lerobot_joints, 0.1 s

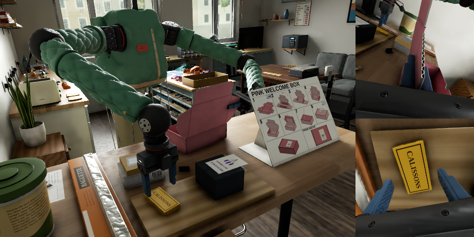R joints 96 50 -120 69 103 -67 20, 912 -548 80, 0 0 -100, 8 100 0, 78. L joints 63 38 -82 92 -13 43 -89, 780 -43 169, -11 -99 0, -97 10 24, 2. Torso joints 838. Base. Camera 1420 -914 526, -70 62 -36, 68 73 -5
{"right_j1.pos": 95.5, "right_j2.pos": 50.0, "right_j3.pos": -119.8, "right_j4.pos": 69.2, "right_j5.pos": 102.9, "right_j6.pos": -67.1, "right_j7.pos": 20.4, "right_grip.pos": 70, "left_j1.pos": 62.9, "left_j2.pos": 37.7, "left_j3.pos": -82.0, "left_j4.pos": 91.6, "left_j5.pos": -13.0, "left_j6.pos": 42.8, "left_j7.pos": -88.7, "left_grip.pos": 2, "t1.pos": 838.5, "forward.pos": 0.0, "left.pos": 0.0, "turn_left.pos": 0.0}

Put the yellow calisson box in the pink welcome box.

{"right_j1.pos": 93.1, "right_j2.pos": 49.0, "right_j3.pos": -119.6, "right_j4.pos": 67.4, "right_j5.pos": 103.0, "right_j6.pos": -65.3, "right_j7.pos": 19.3, "right_grip.pos": 70, "left_j1.pos": 62.9, "left_j2.pos": 37.7, "left_j3.pos": -81.9, "left_j4.pos": 91.6, "left_j5.pos": -12.9, "left_j6.pos": 42.9, "left_j7.pos": -88.6, "left_grip.pos": 0, "t1.pos": 837.6, "forward.pos": 0.0, "left.pos": 0.0, "turn_left.pos": 0.0}
